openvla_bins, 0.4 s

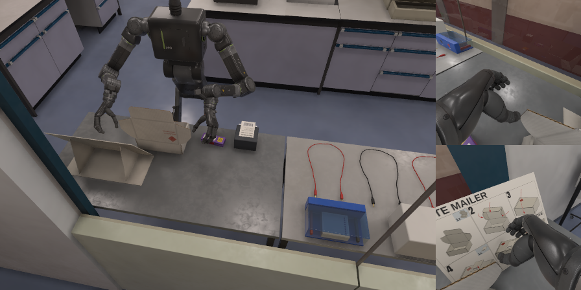R -539 -82 1475, 38 91 14, -85 41 -33, 54, tips 15 12 124, 21 81 125, 4 81 126, -12 82 121, -27 84 109. L -89 -46 1422, -57 78 28, -58 -62 53, 72, tips 15 -3 124, 21 -91 126, 4 -90 126, -12 -91 122, -28 -92 108. Base. Camera 1236, -2 -65 -76

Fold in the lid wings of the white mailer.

128 128 128 128 128 128 143 128 128 128 128 128 128 128 128 128 128 128 128 128 128 128 119 139 124 127 127 125 191 128 128 128 128 128 128 128 128 128 128 128 128 128 128 128 128 128 128
